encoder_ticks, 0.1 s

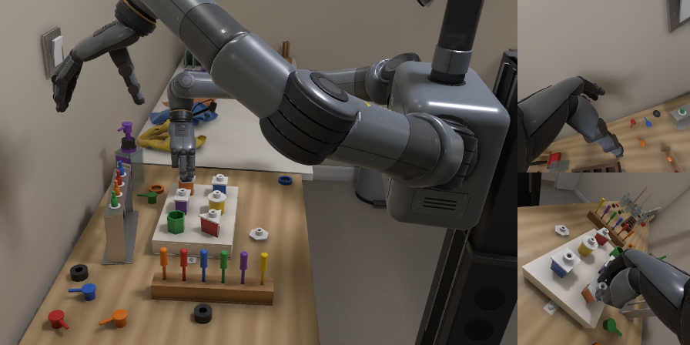R joints 53 47 -41 69 102 -88 -82, 609 -219 108, 1 0 -100, -27 96 0, 11, tips 16 34 123, 25 61 124, 6 61 124, -13 42 57. L joints 100 67 -66 78 -104 90 -129, 636 202 464, 1 0 -100, -94 -34 -1, 96, tips 17 13 122, 29 -106 123, 6 -107 125, -18 -107 121. Torso joints 652. Base. Camera 278 961 764, 10 -88 -47, -99 -14 6
2645,2578,1582,2833,3207,1044,1119,11,16,34,123,25,61,124,6,61,124,-13,42,57,3187,2811,1298,2937,862,3077,581,96,17,13,122,29,-106,123,6,-107,125,-18,-107,121,652,0,0,2048

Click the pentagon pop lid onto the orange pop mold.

2643,2556,1570,2793,3196,1050,1095,0,19,54,116,24,52,121,6,50,120,-13,41,57,3186,2811,1298,2939,862,3076,582,96,17,13,122,29,-106,123,6,-107,125,-18,-107,121,651,0,0,2048
